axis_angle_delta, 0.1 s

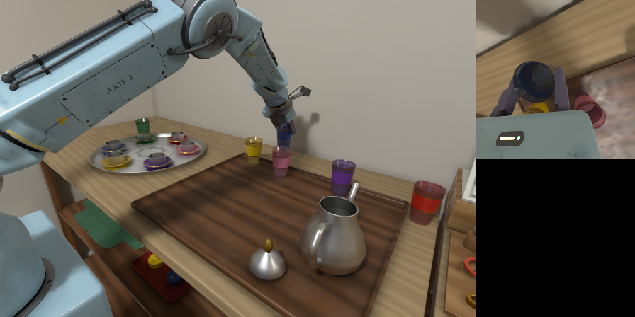R 800 -71 122, 55 -11 -83, -20 -98 0, 55. Base. Camera 104 -438 346, 70 60 -39, 65 -76 0

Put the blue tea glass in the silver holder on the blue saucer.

position: -1.4 5.1 0.7; rotation: 0.00 0.00 1.00 0.5; gripper: 4.5
base: 0.0 0.0 0.0
